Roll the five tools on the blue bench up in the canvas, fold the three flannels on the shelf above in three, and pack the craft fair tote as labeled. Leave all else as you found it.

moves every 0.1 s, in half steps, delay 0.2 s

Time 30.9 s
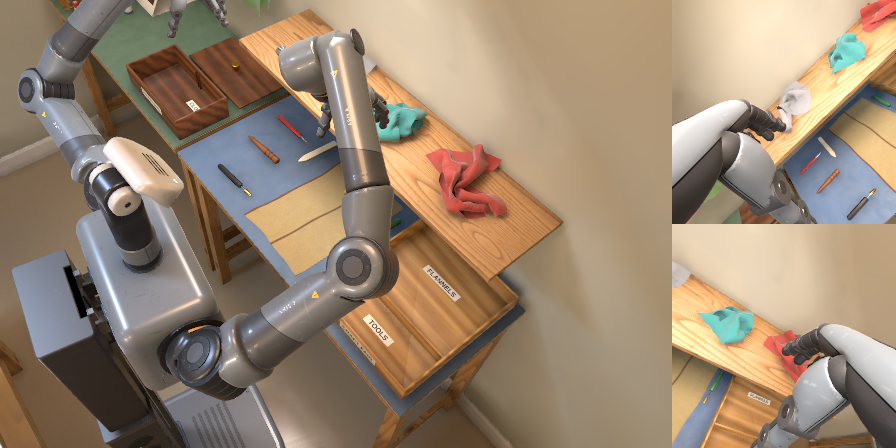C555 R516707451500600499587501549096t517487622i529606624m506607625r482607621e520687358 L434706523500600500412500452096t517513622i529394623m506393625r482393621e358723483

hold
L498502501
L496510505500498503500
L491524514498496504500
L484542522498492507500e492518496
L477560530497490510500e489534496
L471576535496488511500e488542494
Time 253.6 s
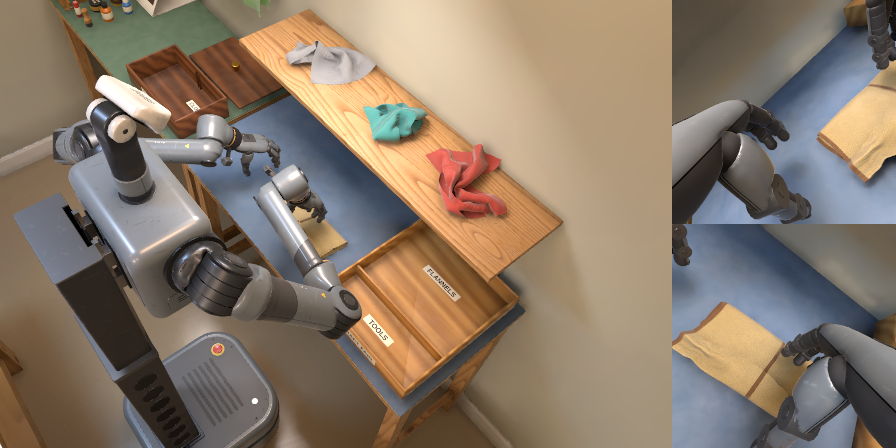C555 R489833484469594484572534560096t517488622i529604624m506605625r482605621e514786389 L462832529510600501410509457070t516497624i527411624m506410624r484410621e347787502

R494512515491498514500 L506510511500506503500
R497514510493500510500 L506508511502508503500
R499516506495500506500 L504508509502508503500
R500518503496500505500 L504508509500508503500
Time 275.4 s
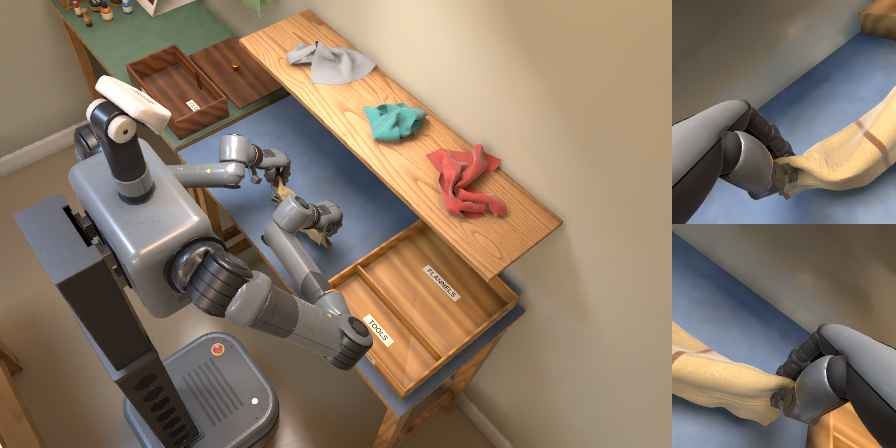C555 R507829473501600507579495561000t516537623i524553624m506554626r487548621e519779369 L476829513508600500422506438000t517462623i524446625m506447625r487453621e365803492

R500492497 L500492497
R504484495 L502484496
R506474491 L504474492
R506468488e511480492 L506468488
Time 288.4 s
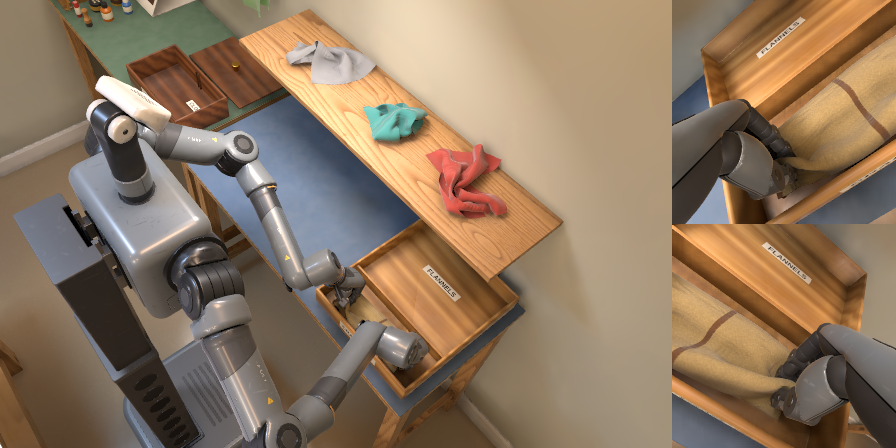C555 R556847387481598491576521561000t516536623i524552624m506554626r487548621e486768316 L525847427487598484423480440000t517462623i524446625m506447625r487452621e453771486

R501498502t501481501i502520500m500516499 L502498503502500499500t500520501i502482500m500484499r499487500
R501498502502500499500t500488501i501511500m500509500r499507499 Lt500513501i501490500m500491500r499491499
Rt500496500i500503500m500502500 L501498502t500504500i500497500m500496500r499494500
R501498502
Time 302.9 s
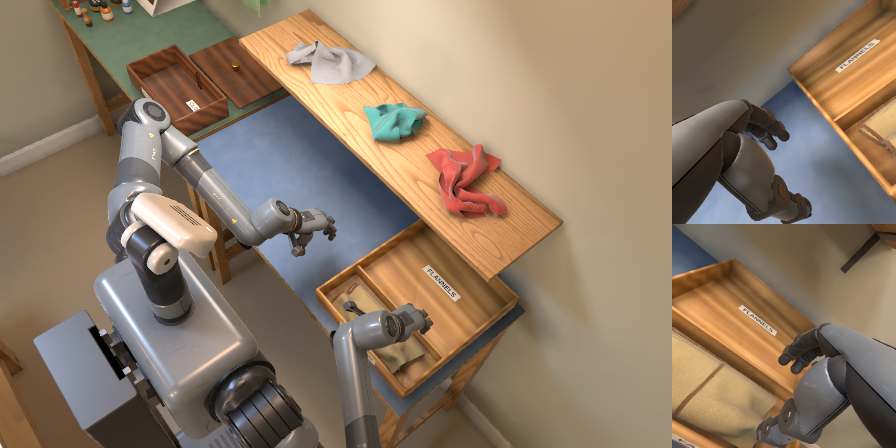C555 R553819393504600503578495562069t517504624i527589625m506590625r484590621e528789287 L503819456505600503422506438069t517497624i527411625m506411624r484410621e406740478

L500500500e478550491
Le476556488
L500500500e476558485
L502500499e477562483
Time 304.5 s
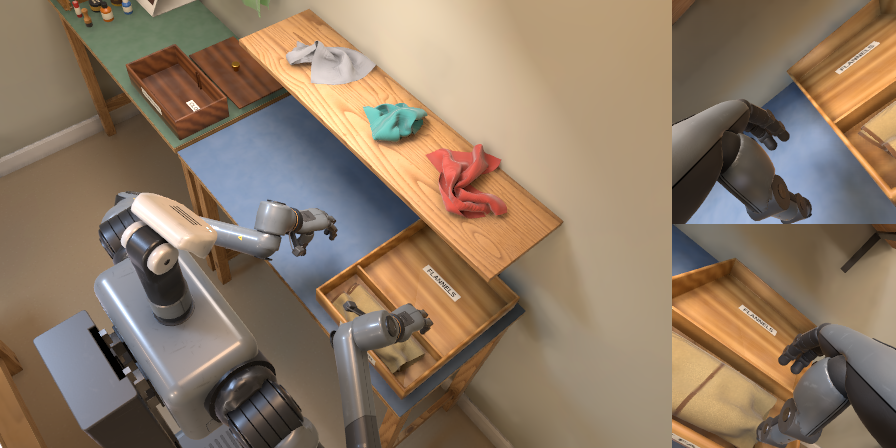C555 R553819393504600503578495562069t517504624i527589625m506590625r484590621e528789287 L503819456504600503422505438069t517497624i527411625m506410624r484410621e394793450

hold
hold
R496486505 L498488507
R494472512502500499500 L492472516500498497500
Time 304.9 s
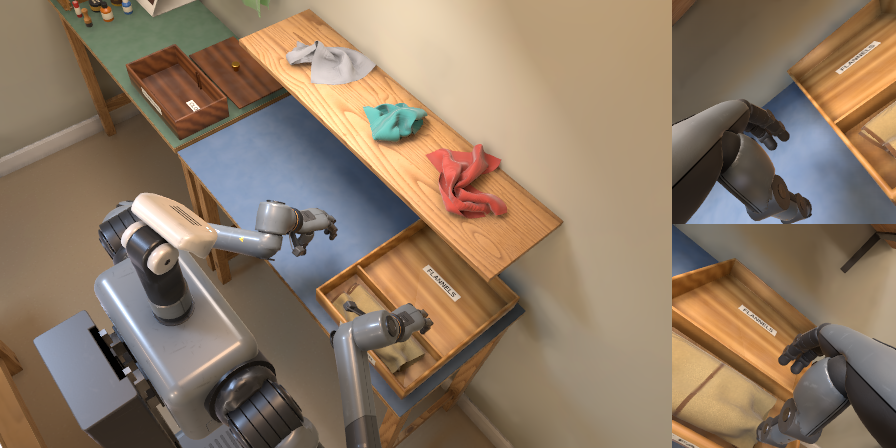C555 R553819393504600503578495562069t517504624i527589625m506590625r484590621e528789287 L503819456504600503422505438069t517497624i527411625m506411624r484410621e394793450

R493456520505500496500 L488456527502498496500
R489446526504500495500 L484446535503498498500
R487438530504500495500 L483440540503498498500
R489436531504500495500 L481438542503498498500
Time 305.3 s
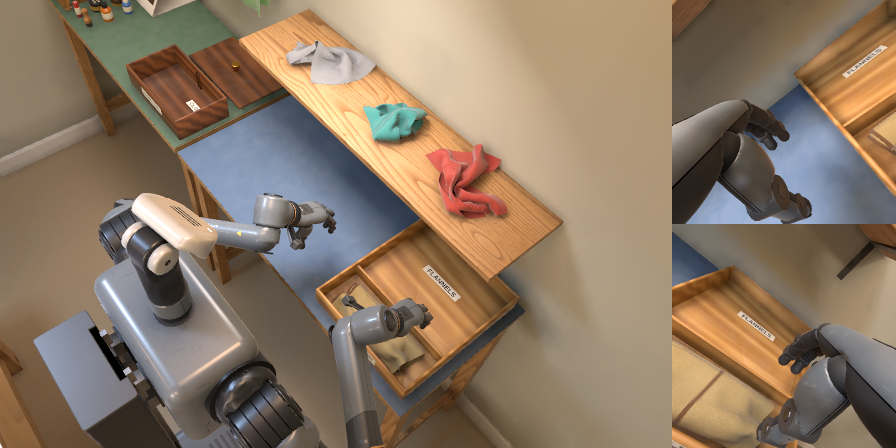C555 R553814395505600505578493562069t517504624i527589625m506590625r484590621e529790290 L502814459506600504423507437069t517497624i527411625m506411624r484410621e393792451

R490438530 L483438540503498498500
R489440528503500498500 L483440538503498498500
R489438528505500496500 L482440539503498498500
R487436530504500495500e527486552 L481438542503496498500
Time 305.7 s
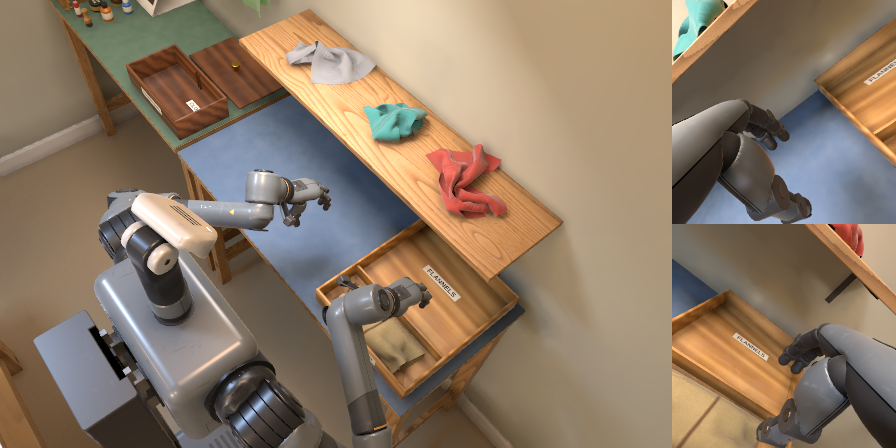C555 R550799403509599507578489562069t517504624i527589625m506590625r484590621e535790302 L498799469508599507424510436069t517497624i527411625m506411624r484410621e391787455

R486436531504500495500 L481436542503496498500
R483436533505498494500 L480436543503498498500
R479438536505496494500 L477440545503498498500
R475436539505494496500 L472440546503496498500
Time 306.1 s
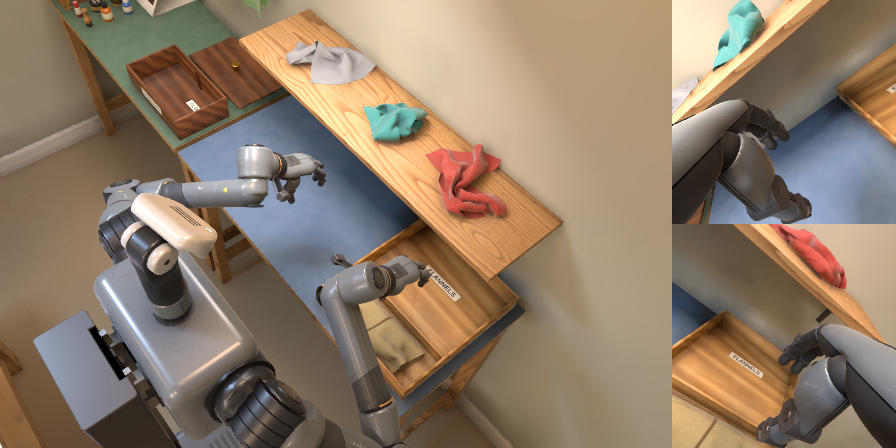C555 R548785409513599510577484561069t517504624i527589625m506590625r484590621e540787314 L494785477510599509425513435069t517497624i527411625m506411624r484410621e390783458

R471436542505494496500 L469440549502496496500
R470438540505494494500 L471440547502496496500
R470440540505492494500 L471444545503496498500
R472440539505492496500 L471446545506496498500
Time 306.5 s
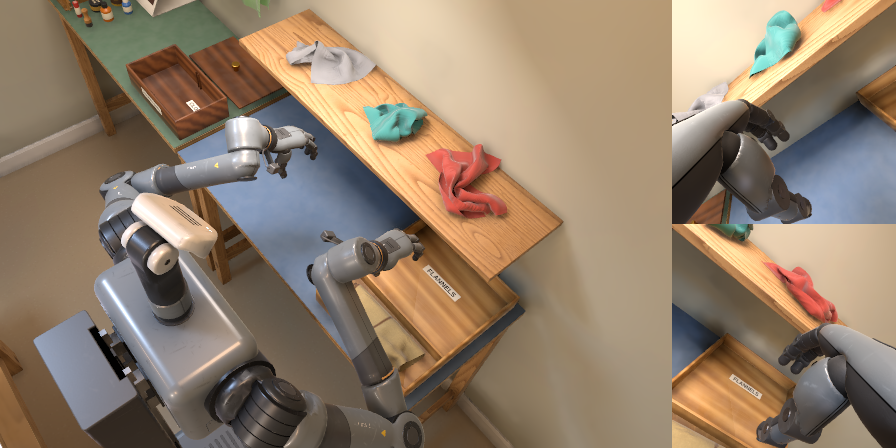C555 R543773417516598514574479563069t517504624i527589625m506590625r484590621e542784325 L489774486512599510427516434069t517497624i527411625m506411624r484410621e389780460

R472440539505494496500 L471444545505496496500
R470438540506492495500e506458561 L471442545503496498500
R470436543505492494500 L469440549503496498500
R470436543505492494500 L469440549503496498500
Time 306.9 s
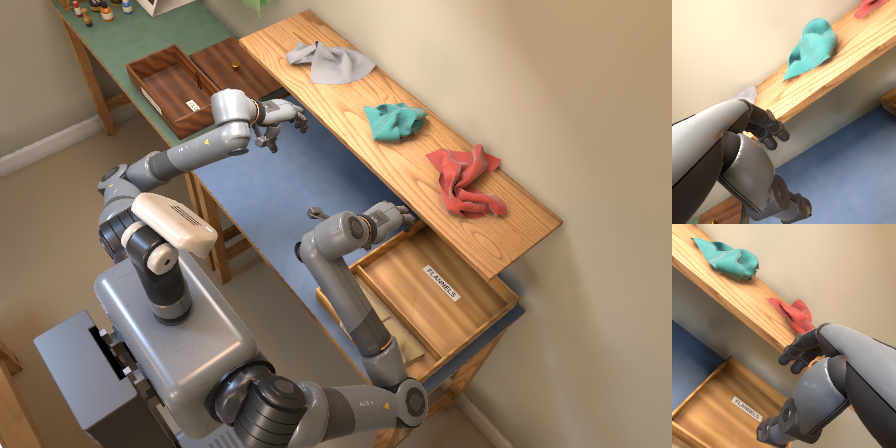C555 R536758427519596519570473567069t517504624i527589625m506590625r484590621e545775342 L482760497514598514429520432069t517497624i527411625m506411624r484410621e389776463

R470440543506492495500 L471444547503496498500
R473444543505492496500 L475448549503496498500
R479452549503492498500 L483454553503496498500
R485462554502492499500 L488466557502496499500
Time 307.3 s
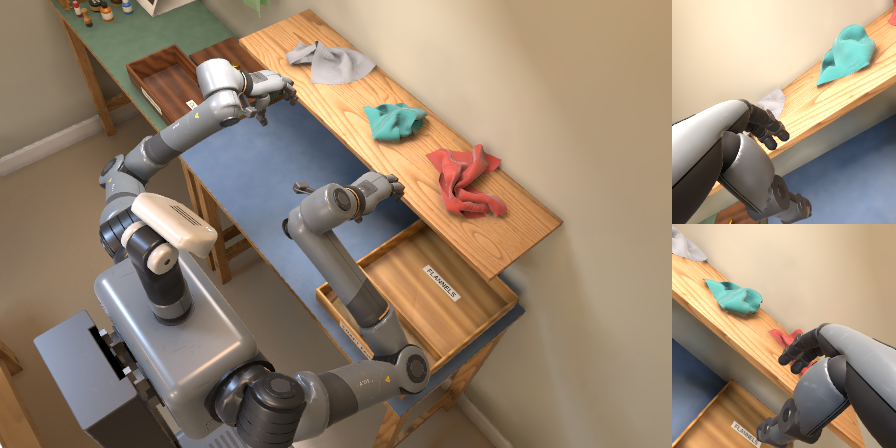C555 R531747435522595523565469569069t517504624i527589625m506590625r484590621e544768352 L476749506516598516431522431069t517497624i527411625m506411624r484410621e390772466

R491470557498492501500 L496474561
R495476559498492501500 L501480564502498499500
R496478561500492503500 L503482563502496499500
R495480559498492504500 L503484560
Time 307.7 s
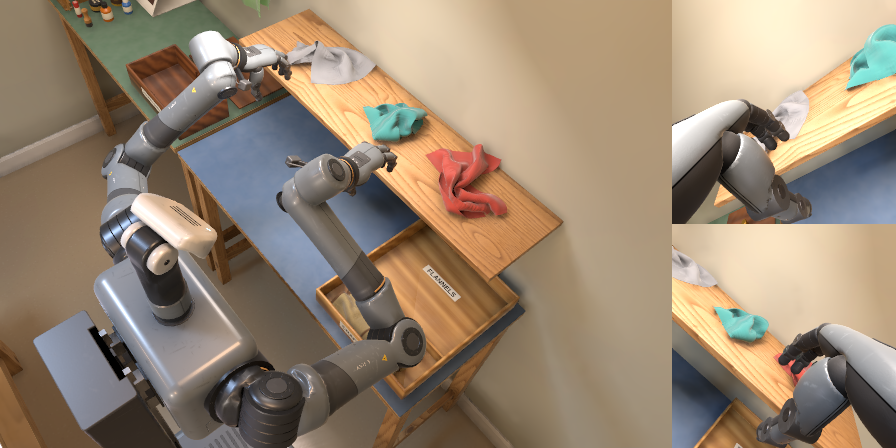C555 R527738446521595524560468573069t517504624i527589625m506590625r484590621e542760362 L473741518516597517433523430069t517497624i527411625m506410624r484410621e393766469

R495480556498492504500 L503482560
R495482554498492501500 L502484556501498502500
R496482548498492501500e490466520 L500486550
R496484541498494501500e497462512 L500486543502498499500
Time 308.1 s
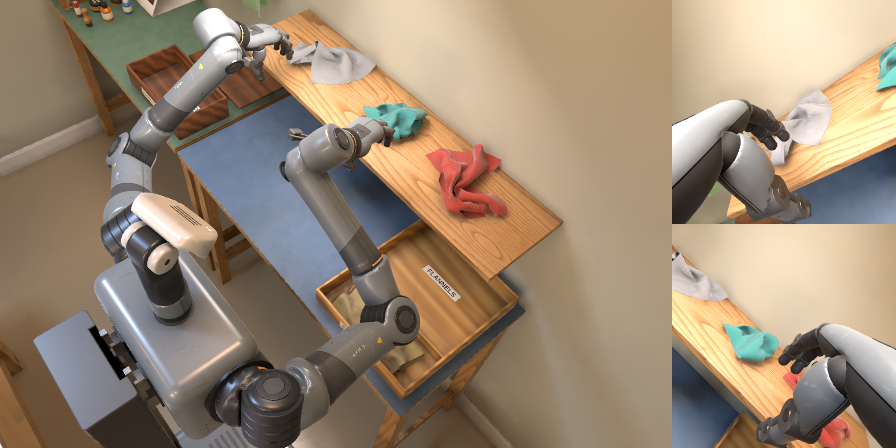C555 R526734459517596523557471577069t517504624i527589625m506590625r484590621e538753369 L474737532516597517434524429069t517497624i527411625m506410624r484410621e396760472

R498490527500496500500e502466506 L501490527
R498494511e506480498 L502494513
Re506490495
R502500499
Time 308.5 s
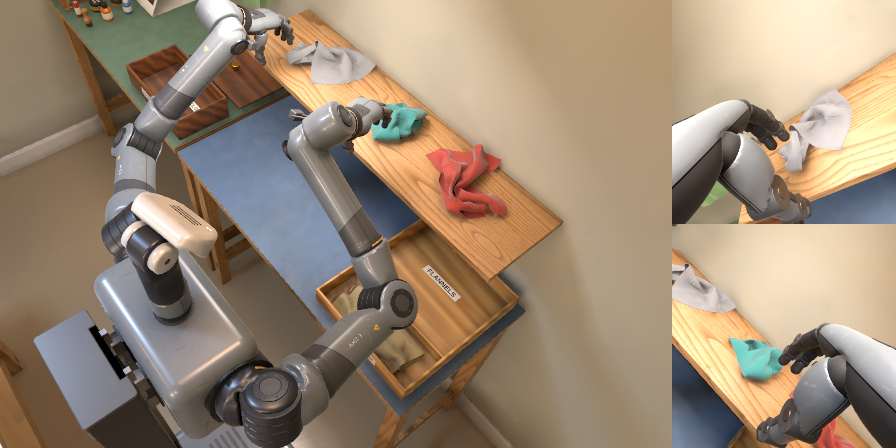C555 R525731468516596522554473580069t517504624i527589625m506590625r484590621e537745373 L474734541516597517435524428069t517497624i527411625m506410624r484410621e399755475

hold
R500500500
L501502502500498500500t500496500i500503500m500503500r500502500
L508502501498494501500t500491500i499508500m500509500r501508500
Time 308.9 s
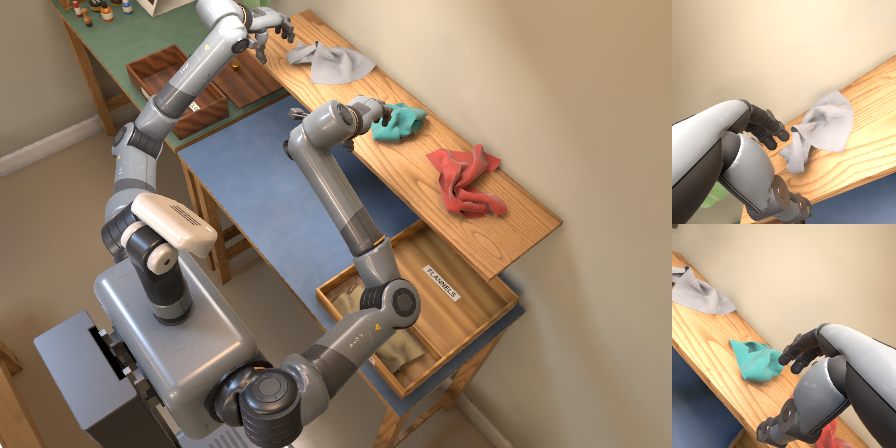C555 R525730469516596523553472580069t517504624i527589625m506590625r484590621e538744372 L474734542516597518435524428069t517497624i527411625m506410624r484410621e400755475

L518504501497490502500t500487500i499512500m500512500r501511500
L530508503494486502500t500495500i500502500m500501500r501506500
L538512507492482503500t501484498i499508499m500503499r500505500
L540512507492480503500t500499500i500503500m500503500
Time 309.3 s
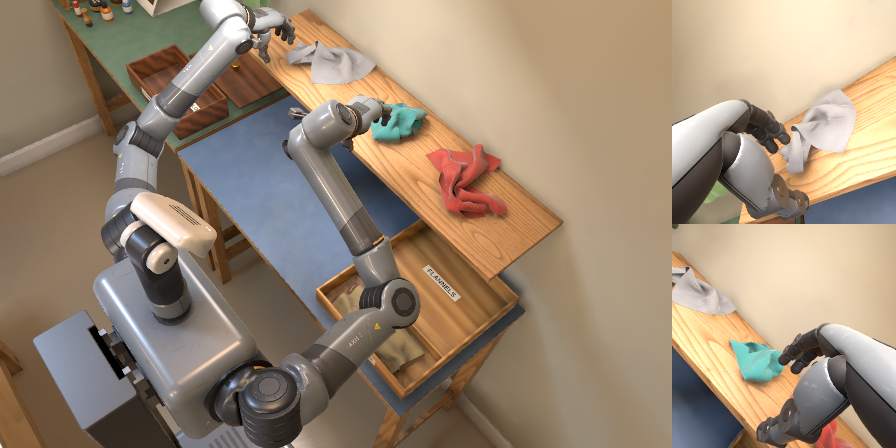C555 R525730469516596523553472580069t517504624i527589625m506590625r484590621e538744372 L476735542515597517438523425054t517489624i527418625m506418624r484417621e401754475

L540512507492478503500t500494500i500506500m500504500
L540514507493478500500t501483496i499512498m500508499
L540514507491478502500t499502500i500499500m500501500
L539516505492478503500
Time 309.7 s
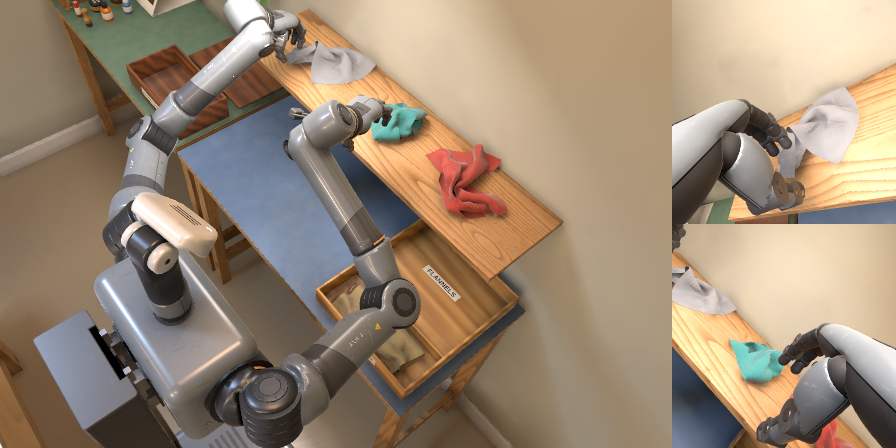C555 R525730469516596523553472580069t517504624i527589625m506590625r484590621e538744372 L484737544510599513449516415042t517481623i526424625m506422624r485422621e409752477

L538516507494478502500t499512502i501493501
L530522507496480501500
L526526508494480499500
L523528507494480499500
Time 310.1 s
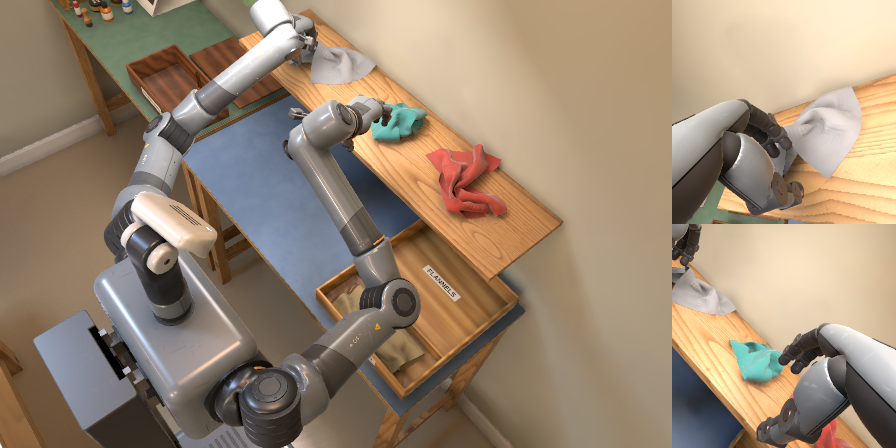C555 R525730469516596523553472580069t517504624i527589625m506590625r484590621e538744372 L492741545507599508464510407042t517482623i526423625m506423624r485422621e419749478

L520528507496480501500
L520526507496482501500
L520524507496484501500
L518522504496486501500
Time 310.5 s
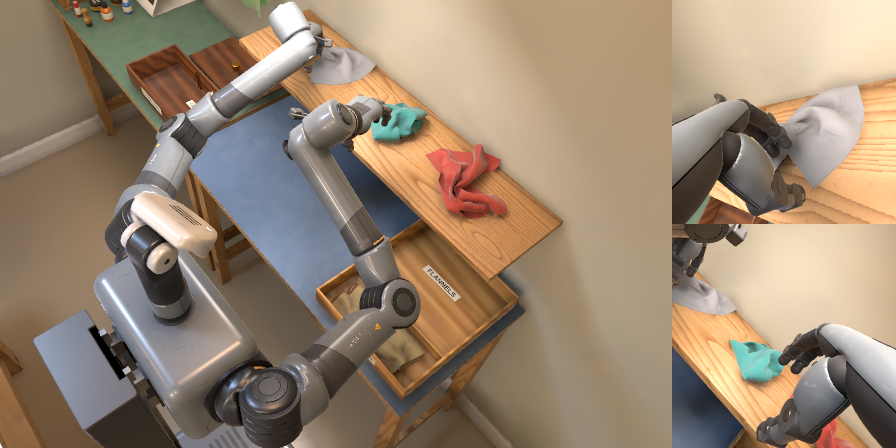C555 R525730469516596523553472580069t517504624i527589625m506590625r484590621e538744372 L497747547506600505478506403044t517483624i526423625m506423624r485422621e426750477

L514518505497486500500
L510512503497490500500
L504506502
hold
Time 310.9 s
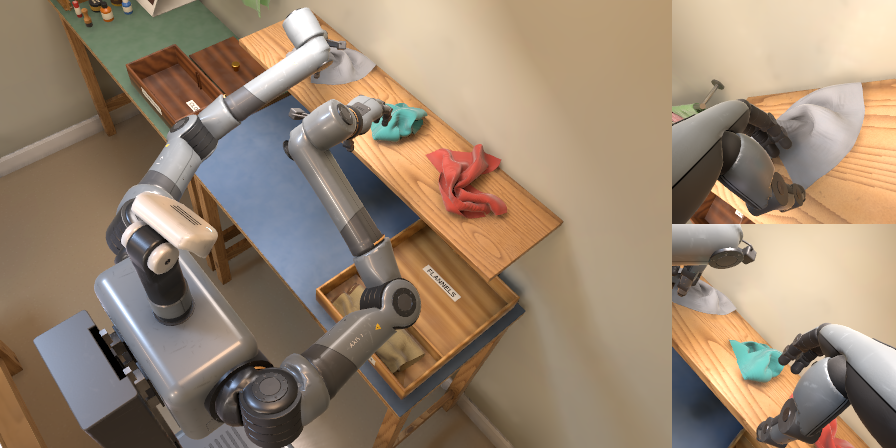C555 R525730469516596523553472580069t517504624i527589625m506590625r484590621e538744372 L501752548505600502490502401044t517483624i526423625m506423624r485422621e432750476

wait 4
L502498499
hold
hold
L499500498
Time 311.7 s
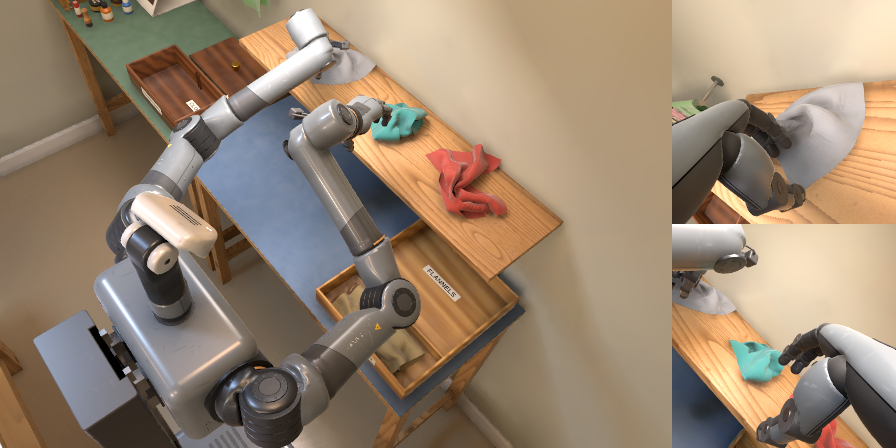C555 R525730469516596523553472580069t517504624i527589625m506590625r484590621e538744372 L502753548505600501491502400044t517483624i526423625m506423624r485422621e433749476

Le492494503
hold
hold
L500502500
L500506500
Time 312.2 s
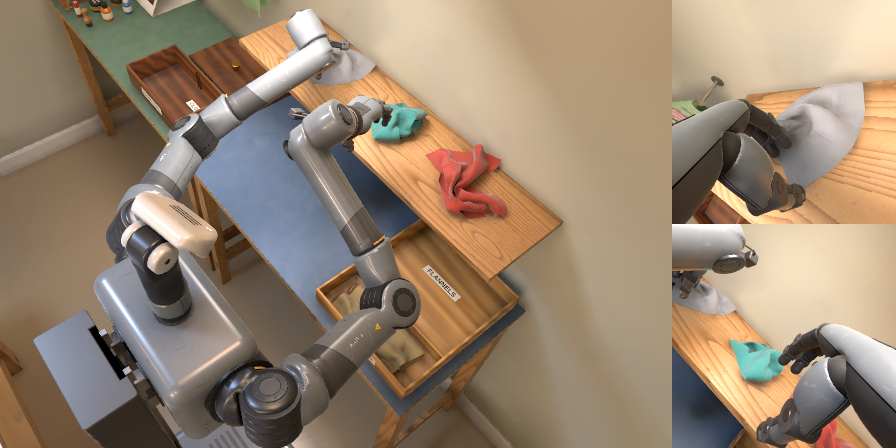C555 R525730469516596523553472580069t517504624i527589625m506590625r484590621e538744372 L502753548505600501491502400044t517483624i526423625m506423624r485422621e432749476

L500512500
L500516500
L500518500
L500518500
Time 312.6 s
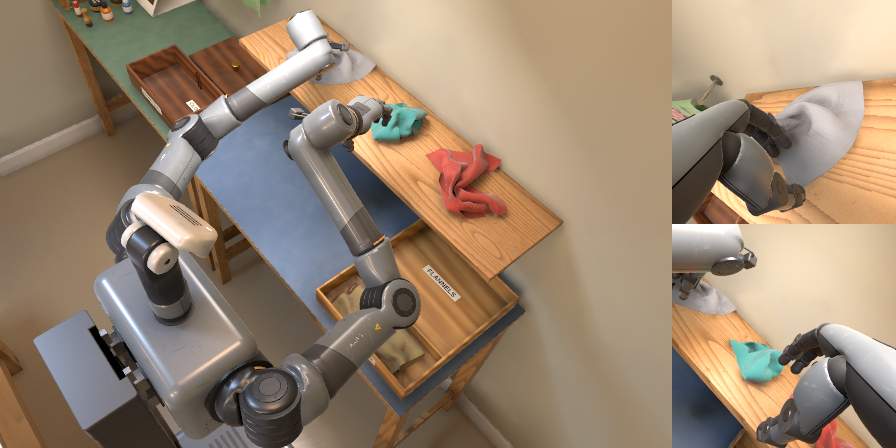C555 R525730469516596523553472580069t517504624i527589625m506590625r484590621e538744372 L502754548505600501491502400044t517483624i526423625m506423624r485422621e432749476

L500516500
L500516500
L500514500
L500512500
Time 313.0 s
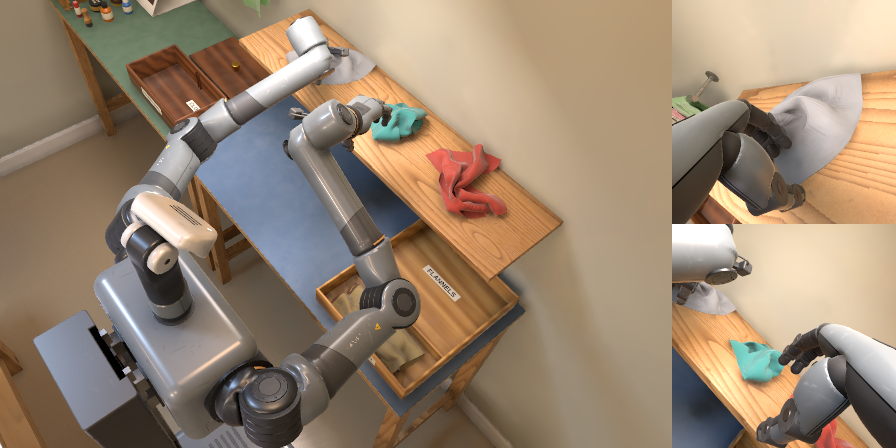C555 R525730469516596523553472580069t517504624i527589625m506590625r484590621e538744372 L502758549505600501491502400044t517483624i526423625m506423624r485422621e431751476

L500508500
L500504500
L500502500
hold
